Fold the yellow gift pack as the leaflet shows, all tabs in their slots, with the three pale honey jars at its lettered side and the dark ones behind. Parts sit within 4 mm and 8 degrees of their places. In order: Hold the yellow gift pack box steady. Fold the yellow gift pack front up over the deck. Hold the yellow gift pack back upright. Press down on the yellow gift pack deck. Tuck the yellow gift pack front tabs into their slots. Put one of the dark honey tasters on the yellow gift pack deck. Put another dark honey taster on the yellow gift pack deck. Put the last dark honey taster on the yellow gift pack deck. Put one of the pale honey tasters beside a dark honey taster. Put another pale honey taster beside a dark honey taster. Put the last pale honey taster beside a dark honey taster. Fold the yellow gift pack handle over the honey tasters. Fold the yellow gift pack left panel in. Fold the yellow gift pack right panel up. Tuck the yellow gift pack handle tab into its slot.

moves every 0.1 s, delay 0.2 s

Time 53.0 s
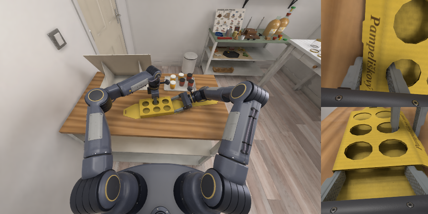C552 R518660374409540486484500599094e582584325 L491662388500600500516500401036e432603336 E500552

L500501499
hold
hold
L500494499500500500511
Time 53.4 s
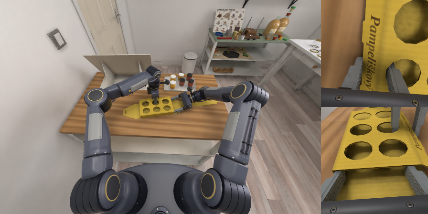C552 R518660374410540486484500599094e582584325 L491662388500600500516500401035e432603336 E500552

L500487499
L500481499
L500478498
L501472494502501500500e498490497
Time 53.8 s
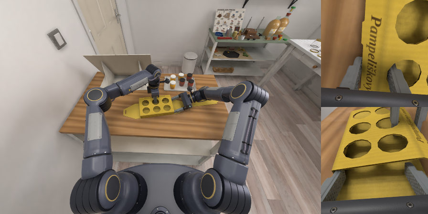C552 R518660374410540486484500599094e582584325 L491659388500600500516500401045e432602336 E500552

L501467488504500501500e494484494
L502464481507500501500
L503463476509500501500
L504465470509500501500
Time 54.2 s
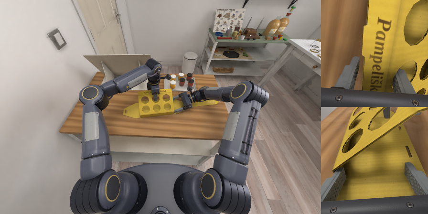C552 R518660374409540486485500599094e582584325 L492647384499600504515504401046e431596334 E500552

L505469466509500502500
L506471462509500502500
L506472460509500501500
L506471461508499501500e494477484
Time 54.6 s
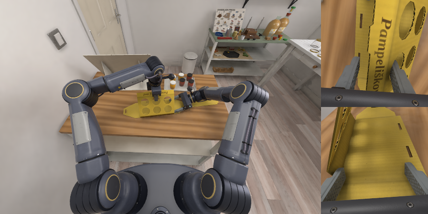C552 R518660374410540486484500599094e582584325 L494634371497598518515518403046e425585328 E500552

L506468462507499501500e498478485
L506467464504500501500
L505469463502500501500
L506479459501500500500
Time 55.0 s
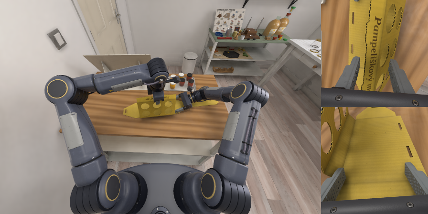C552 R518660374410540486484500599094e582584325 L496621356496596529515530406046e423574321 E500552

L507489454501500500480
L506500455e503491493
L506507459
L504507475
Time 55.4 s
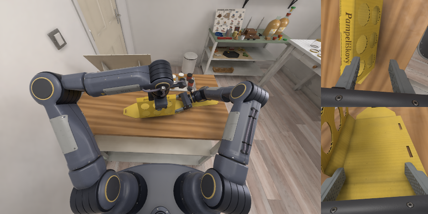C552 R518660374410540486484500599094e582584325 L499614339495595531515532406046e424566315 E500552

L501503490
hold
hold
hold
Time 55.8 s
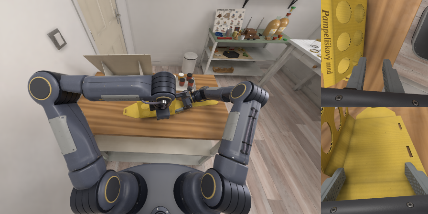C552 R518660374410540486484500599094e582584325 L500616330495595531515532406026e425564314 E500552

hold
L497508515497501500500
L494516532495502499500
L492520541495501499500
L492517540496501499500e495522515
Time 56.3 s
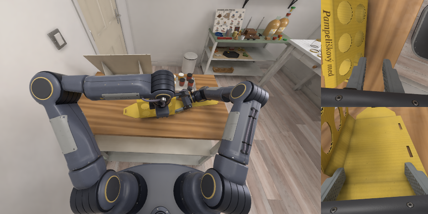C552 R518660374410540486484500599094e582584326 L499618334495596528514529405026e424565315 E500552

L493512541496501499500
L494507542496500499500
L494507543495500499500
L494509542493500499500
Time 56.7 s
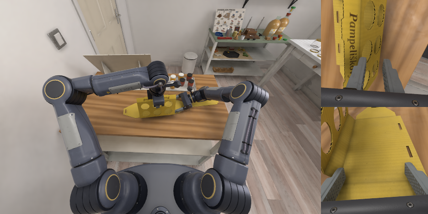C552 R518660374410540486484500599094e582584325 L496625351497598522513522403026e422574321 E500552

L494514542493500499500
L495518539493500499500e513524517
L495524536493500499500
L495529534493500499500
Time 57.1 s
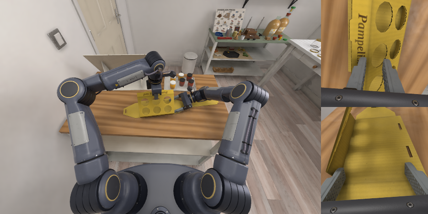C552 R518660374409540486484500599094e582584325 L494629369499599512514512402025e425581326 E500552

L496532529495500499500
L496536525496500500500
L497540519497500500500
L498539512
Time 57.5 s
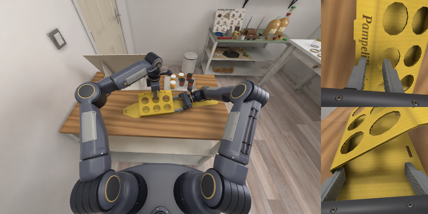C552 R518660374409540486484500599094e582583325 L492642383500600502514502401025e431591332 E500552

L499527506
hold
hold
hold
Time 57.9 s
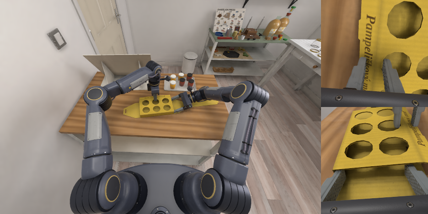C552 R518660374409540486485500599094e582583325 L491655387500600499513499401026e433599335 E500552

L499506499
L499512499
L499513499
L500512499500500500495
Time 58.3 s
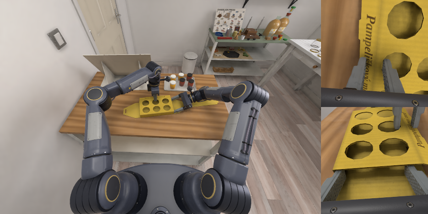C552 R518660374409540486485500599094e582583325 L491656387500600500513500401026e433600336 E500552

L500512499
L499512499
L499511498
L499511499
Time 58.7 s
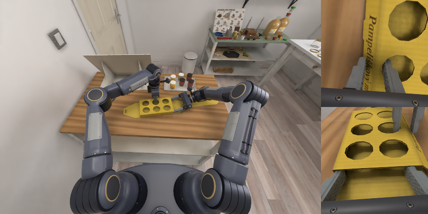C552 R518660374409540486485500599094e582584325 L491659388500600500514500401026e432601336 E500552

L499512499
L499512499499500500496
hold
L499510498
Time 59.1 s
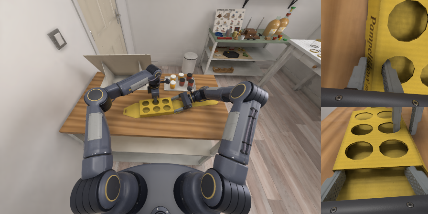C552 R518660374409540486485500599094e582584326 L491660388500600501514501401024e432602336 E500552

hold
L499509498499500500500
hold
hold
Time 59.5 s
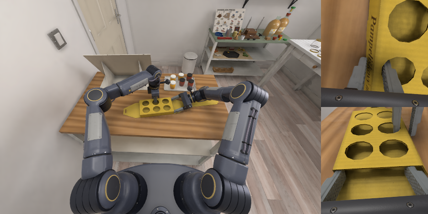C552 R518660374409540486485500599094e582584325 L491660388500600501514501401024e432602336 E500552

L500509498498500500490
hold
hold
hold
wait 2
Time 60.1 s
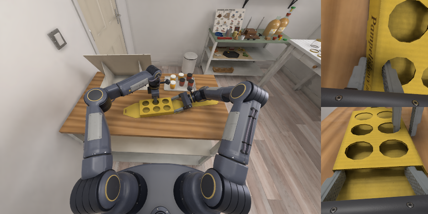C552 R518660374409540486485500599094e582584325 L491661388500600501513501401024e432602336 E500552

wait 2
L500507498
L500503498
L500499497
L500495496
L500494495
L501494493
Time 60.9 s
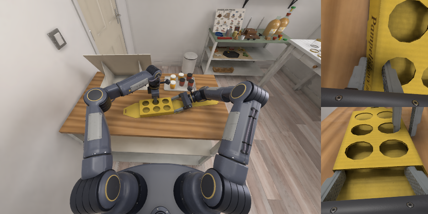C552 R518660374409540486485500599093e582584325 L491660387500600501513501401023e432602336 E500552

L500496494499500500490
L500498496499500500490
L500499497499500500491
hold
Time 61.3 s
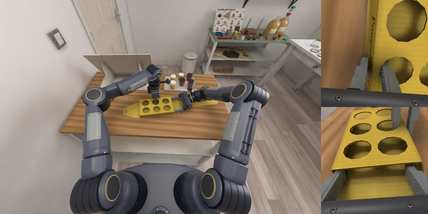C552 R518660374409540486484500599094e582583325 L492659386500600501514501401019e431600335 E500552

L500499499500500500493
L500500500500500500493
L500500499499500500493
hold
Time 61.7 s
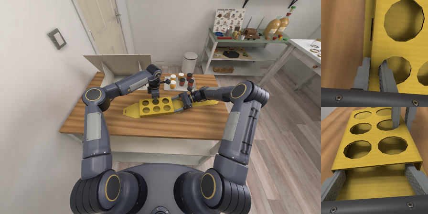C552 R518660374410540486484500599094e582583325 L492658385500600501514501401014e431600335 E500552

hold
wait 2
L500502500
L499505501
L499507501
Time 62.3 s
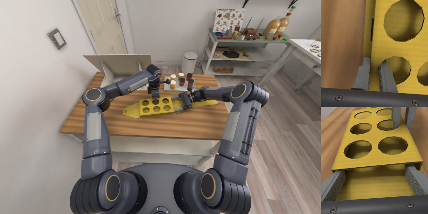C552 R518660374410540486484500599094e582583325 L492659385500600500514500401013e431600335 E500552

L500507500
L500508500
L500509500
L500510500
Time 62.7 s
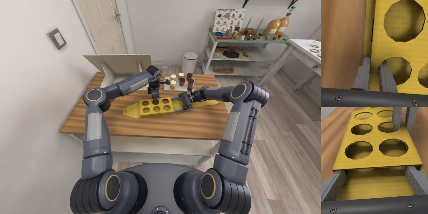C552 R518660374410540486484500599094e582583325 L492660386500600500514500401013e431601336 E500552

hold
hold
R500504498500501498500 L499505499e498508501
R501500498 L499500499e498504500
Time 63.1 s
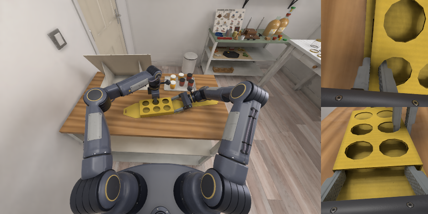C552 R518660374410540486485500599094e582584326 L492661386500600500514500401013e432602336 E500552

R506497499501501498500 L499499499
R513494500501501498500 L500499499500500500515
R521486501 L499499499
R527479502
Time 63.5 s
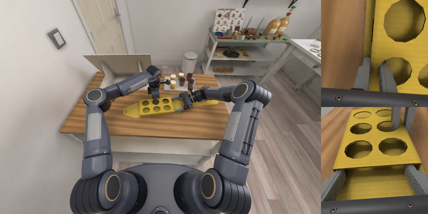C552 R520659374410541488486500599094e582582324 L492660385500600500514500401013e431602335 E500552

R529471502
R525469504499501499462 L500499499
R517475514499507497500 L500497498
R509485525499513495500 L500491497
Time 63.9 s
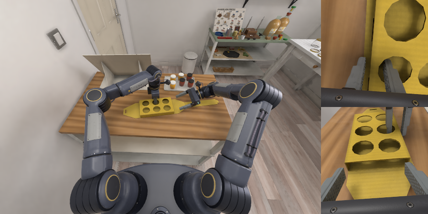C552 R531650375410542488487500599094e585578320 L491660385500600500514500401028e431602335 E500552

R504491530498516493500 L499475498
R504492531498517493500 L497459498500500499500
R504492530498518493500 L491456489502498495500
R504494530498518493500 L484464477503495492500
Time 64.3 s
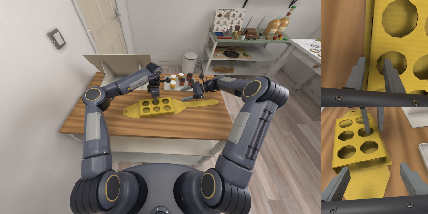C552 R535644385413549503505503600072e584573317 L491653385500600500514500401028e431600335 E500552

R503494530498518492500 L475475468504493489500
R504495529498517492500 L472484463504492487500e439497470
R505496528497517493500 L471489461504492485500e437500463
R505497528497517493500 L471489461504492485500e441500457
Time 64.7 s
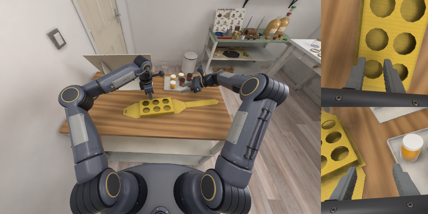C552 R537641398422558522530504595056e580570316 L484640375512599505521503402028e418591328 E500552

R505497528497518493500 L471488461504492485500e445501451
R505498528497517493500 L471489461504492486500e450506448
R506499527497517493500 L471489461504492486500
R506500527497518493500 L470488460504492485500
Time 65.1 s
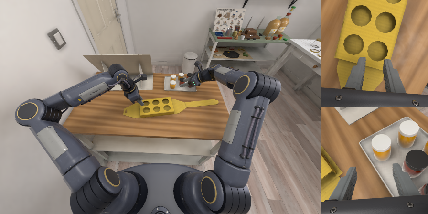C552 R539640410435567537553505584056e574567317 L472635360531594514533503406028e393591310 E500552

R506500527497518493500 L470487460504492485500
R506500526496517494500 L473488464503493487500
R506501526496518494500 L483492476502495491500
R506502524497517494500
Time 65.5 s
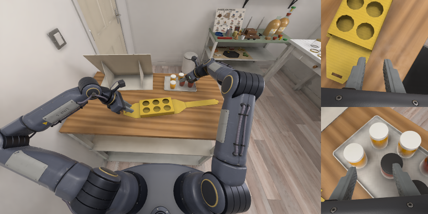C552 R542640422453575547573502569056e565568321 L460630344547585525544502410028e375595284 E500552

R504501515498510496500 L500500499
hold
hold
hold
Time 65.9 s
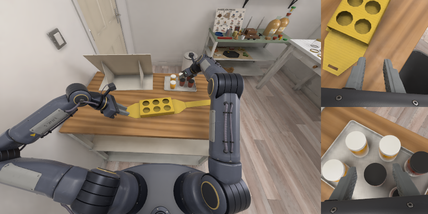C552 R544641430467580551584500554056e556573325 L457629340551582527547500412028e371600274 E500552

hold
hold
R501500498 L502499499
hold
hold
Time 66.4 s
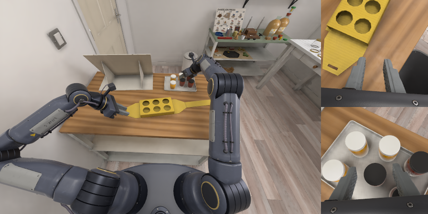C552 R544641430467579551584500554056e555573325 L457629340551582527547500412028e370600274 E500552

R501499499
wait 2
R498512501
R495524503
R495528504
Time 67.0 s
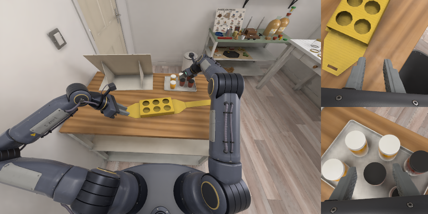C552 R544641430467579551584500554056e555572325 L457629340551582527547500412028e371600274 E500552

R497520503501500500460
R499512501501500500460
R500505500500500500460
hold
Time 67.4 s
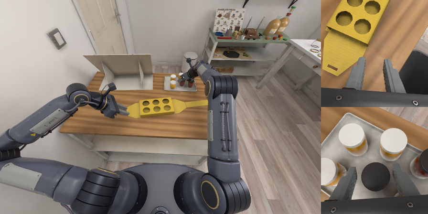C552 R542651432467579552584500554056e555577328 L457629340551582527547500412028e371600274 E500552

R500500499500500500460
R501500498500500500490
R501500498500500500490
R501500499500500500490
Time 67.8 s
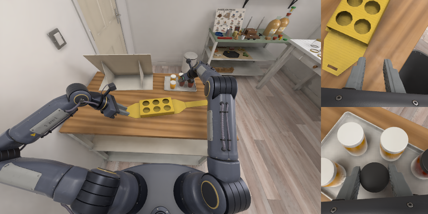C552 R542652432467579552584500554042e555578328 L457629340551582527547500412028e371600274 E500552

hold
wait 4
R500478499500498500500
R499457498500496500500
R494445492501493500500
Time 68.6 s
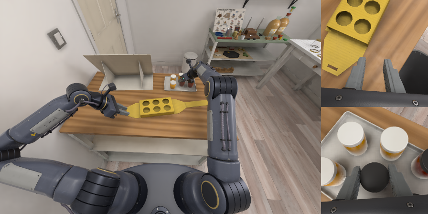C552 R542652432467579551584500554042e555578328 L457629340551582527547500412028e371600274 E500552

R486454484500491500500
R476472474500489500500
R466489465500487501500
R463502460500487500500
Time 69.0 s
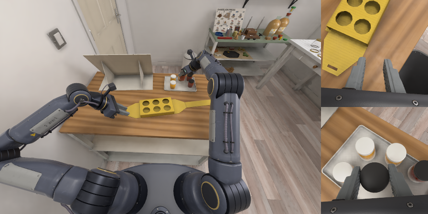C552 R539634429463579548579500561042e555571324 L457629340551582527547500412028e370600274 E500552

R462505459500488500500
R463506460500488500500
R463506459499488501500
R463506459499488500500
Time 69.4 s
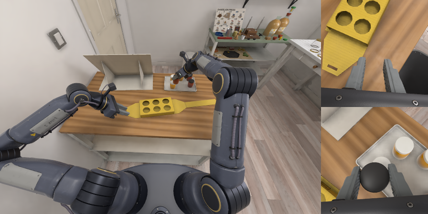C552 R524633414455579541567499574042e554561315 L457629340551582527547500412028e371600274 E500552

R463506460500488500500
R462506458500487500500
R463507458500487500500
R463506459500488500500
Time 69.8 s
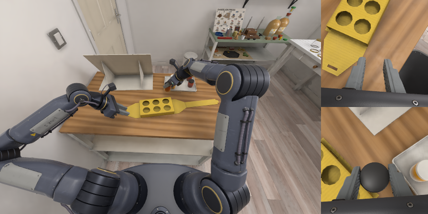C552 R508636398449579533553500585042e552555309 L457629340551582527547500412028e371600274 E500552

R463506459500488500500
R465505460500488500500
R464506459499487501500
R463507459499488501500
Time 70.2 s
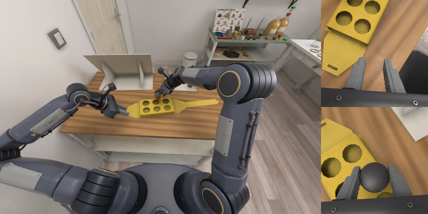C552 R493639381444579523538499593042e551551305 L457629340551582527547500412028e371600274 E500552

R466506461500489500500
R479503475500493500500
hold
R501499499
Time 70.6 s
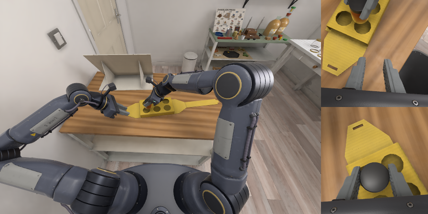C552 R477642365440579513521500598042e547550303 L457629340551582527547500412028e371600274 E500552

hold
hold
hold
R502509499
R502518499
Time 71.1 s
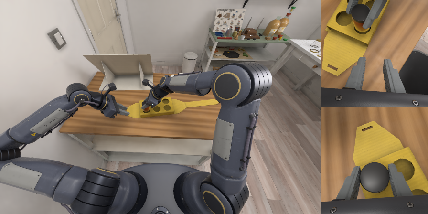C552 R475642362440579511519500598042e546550303 L457629340551582527547500412028e371599274 E500552

R502522499
R501518499
R501512499
R501507499500500500513
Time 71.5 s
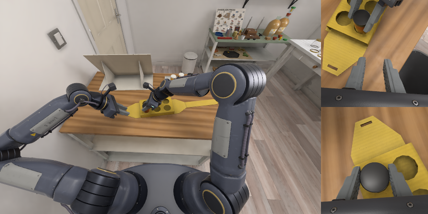C552 R476648362440579511519500598042e546552306 L457629340551582527547500412028e371600274 E500552

hold
R501500499
hold
hold
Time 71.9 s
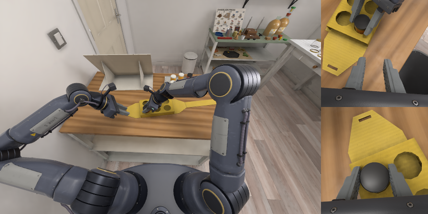C552 R475652362440579511519500598042e546554308 L457629340551582527547500412028e371600274 E500552

hold
hold
hold
R507479498500501500500
R516460499500504500500
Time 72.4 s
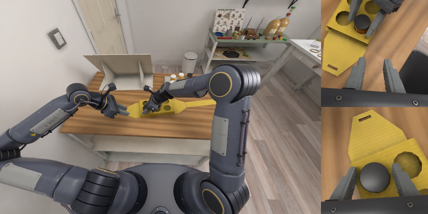C552 R476652362440579511519500598055e546554308 L457629340551582527547500412028e371600274 E500552

R527460509501509500500
R536476521500513500500
R542490531500514500500
R544497535500514500500
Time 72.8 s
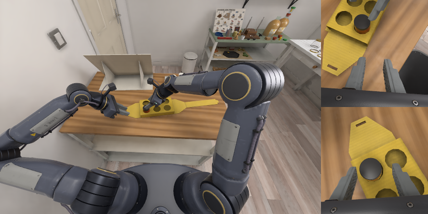C552 R483640365441579517527500596055e550548301 L457629340551582527547500412028e371600275 E500552

R544501535500513500500
R544501534500513500500
R545502535500514500500
R545501535500514500500
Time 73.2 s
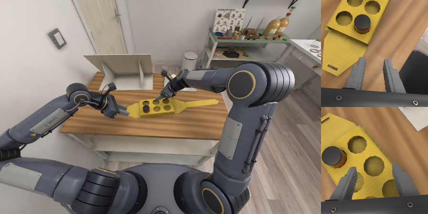C552 R501639379445579527545500589055e554548300 L457629340551582527547500412028e371600274 E500552

R545501535500513500500
R544501534501513500500
R545501535501514499500
R544501535500514499500
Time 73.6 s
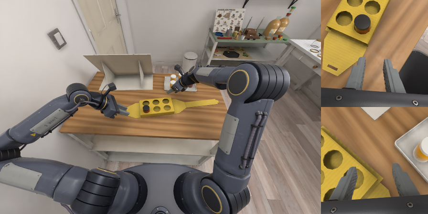C552 R519639394452579537562501579055e557551305 L457629340551582527547500412028e371600274 E500552

R544501534500513500500
R545501534501513500500
R545500534501514500500
R545501534500514500500
